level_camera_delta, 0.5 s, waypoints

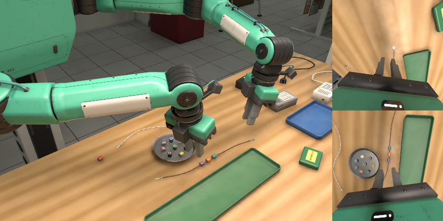R 68 495 535, 17 97 16, 77 -3 -64, 24. L 238 501 672, -15 99 -4, 19 -1 -98, 18. Camera 572, 0 57 82, 100 1 0

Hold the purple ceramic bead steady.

R528541521505530499500 L509541477501480503500
